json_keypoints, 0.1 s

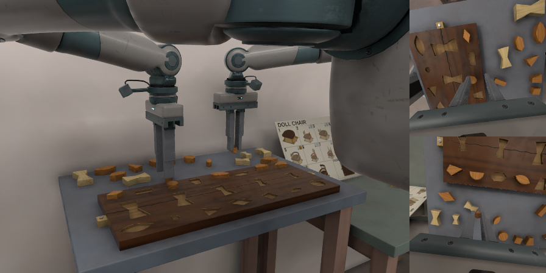R 661 -83 62, 2 0 -100, 1 100 0, 16. L 553 181 59, 0 0 -100, 100 3 0, 41. Base. Camera -144 420 318, 87 -43 -23, -44 -90 0
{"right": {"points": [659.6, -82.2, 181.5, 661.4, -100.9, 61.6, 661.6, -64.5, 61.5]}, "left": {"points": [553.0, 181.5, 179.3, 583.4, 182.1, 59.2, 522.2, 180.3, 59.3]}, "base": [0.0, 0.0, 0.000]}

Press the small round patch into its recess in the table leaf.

{"right": {"points": [609.2, -25.0, 181.2, 610.0, -38.5, 61.2, 610.1, -11.7, 61.2]}, "left": {"points": [605.4, 213.3, 184.1, 635.5, 216.3, 64.0, 574.7, 209.4, 64.2]}}
